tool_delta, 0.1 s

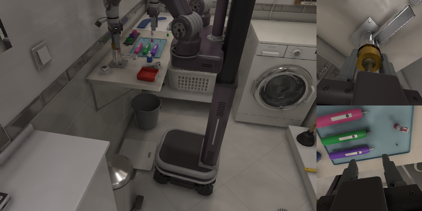R -21 485 1465, 0 100 0, 19 0 98, 54. L -241 505 1219, 0 100 -1, 41 0 -91, 47. Base. Camera 1491, 0 62 79, 100 -1 0

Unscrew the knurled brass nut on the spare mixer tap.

R500500500 L500500500500499444490 B500500500
